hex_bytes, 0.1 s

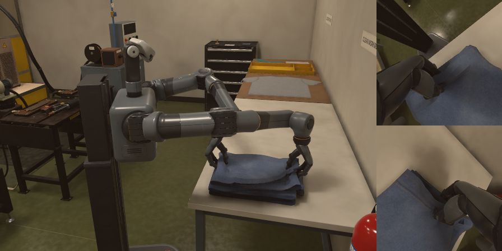R 416 677 1170, -53 84 14, 81 55 -20, 13, tips 18 34 123, 25 63 125, 6 65 124, -14 60 122. L 141 677 1237, 55 83 -14, 80 -56 -21, 7, tips 17 -37 122, 25 -61 124, 6 -61 124, -14 -58 122. Base. Camera 1590, -1 37 93, 100 2 0

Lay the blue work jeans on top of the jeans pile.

7FE81C81880E7FD804FEE8008008008008008008008008008008008007FF7EC817800800800FFF800800800800800800800800800800800800800800800
